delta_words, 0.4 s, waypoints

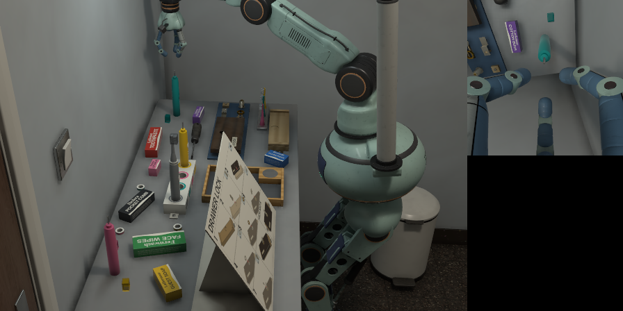R -210 846 2035, 0 100 -1, -72 1 69, 38, tips 0 -27 146, 24 14 147, -24 14 147. Base. Camera 1099, 0 53 85, 100 0 0

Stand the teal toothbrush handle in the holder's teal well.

R down 10 ccw 40 close 1t500500500i500500500m500500500
